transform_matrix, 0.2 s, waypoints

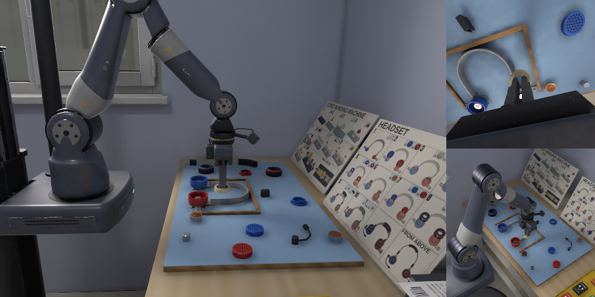R 443 5 88, 0 0 -100, 0 -100 0, 7. Base. Camera 396 -834 409, 6 97 -25, 100 -6 1
matrix: 1.000 -0.001 0.000 0.443 -0.001 -1.000 0.000 0.005 0.000 0.000 -1.000 0.088; gripper: 0.007
base: 0.000 0.000 0.000

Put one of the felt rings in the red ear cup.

matrix: 1.000 -0.001 -0.006 0.403 -0.001 -1.000 0.003 0.021 -0.006 -0.003 -1.000 0.085; gripper: 0.011
base: 0.000 0.000 0.001
